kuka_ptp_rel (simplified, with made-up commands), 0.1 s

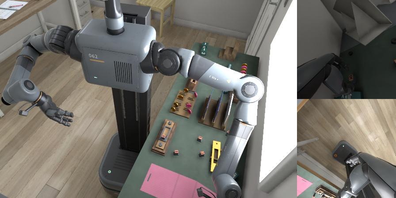R joints -33 59 13 134 -90 92 -64, 250 -180 219, -10 91 -39, -20 -41 -89, 96, tips 17 -13 122, 29 106 123, 6 107 125, -18 107 121. L joints 26 88 -74 93 20 -15 85, 517 498 51, 0 0 -100, -98 -17 0, 25, tips 17 -18 123, 26 -75 125, 6 -43 74, -13 -40 66. Torso joints 724. Base. Camera 751 283 1009, -66 -14 -74, -23 97 2

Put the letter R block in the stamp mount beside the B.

R: PTP_REL {A1 -0.06, A2 -0.02, A3 0.04, A4 0.00, A5 0.00, A6 0.00, A7 -0.06}
L: PTP_REL {A1 -0.47, A2 -0.98, A3 0.42, A4 -0.90, A5 -0.54, A6 -0.15, A7 0.29}
L: GRIP(18.3)
L: SET_thumb({thumb_x 0.0, thumb_y -1.2, thumb_z 0.0})
L: SET_index({index_x -0.5, index_y 1.0, index_z 0.0})
